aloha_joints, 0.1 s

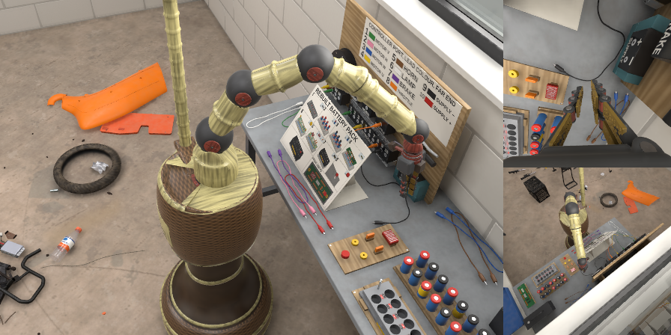R joints 26 27 26 77 -2 44 46, 642 -309 146, 9 -8 -99, 94 33 6, 18. Torso joints 221. Base. Camera -317 -1193 1483, 26 64 -72, 93 -37 1
[0.459, 0.466, 0.450, 1.343, -0.039, 0.766, 0.807, 0.13, 0.221, 0.000, 0.000, 0.000]

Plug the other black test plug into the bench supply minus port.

[0.457, 0.498, 0.436, 1.306, -0.082, 0.819, 1.157, 0.13, 0.221, 0.000, 0.000, 0.000]
